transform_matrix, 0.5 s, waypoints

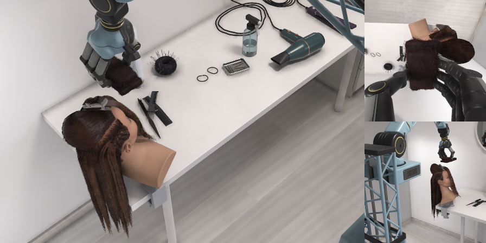R 931 172 1252, 26 0 -97, 2 100 1, 61, tips 0 -46 176, 30 35 178, 0 38 178, -30 34 177. Camera 25 647 2094, 54 -42 -73, -66 -75 -6
matrix: -0.967 0.024 0.255 0.931 0.025 1.000 0.002 0.172 -0.255 0.008 -0.967 1.252; gripper: 0.061; thumb: 0.000 -0.046 0.176; index: 0.030 0.035 0.178; middle: 0.000 0.038 0.178; ring: -0.030 0.034 0.177

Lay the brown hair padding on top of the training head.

matrix: -0.966 0.062 0.252 0.927 0.062 0.998 -0.008 0.284 -0.252 0.008 -0.968 1.242; gripper: 0.046; thumb: 0.000 -0.044 0.175; index: 0.030 0.034 0.177; middle: 0.000 0.035 0.178
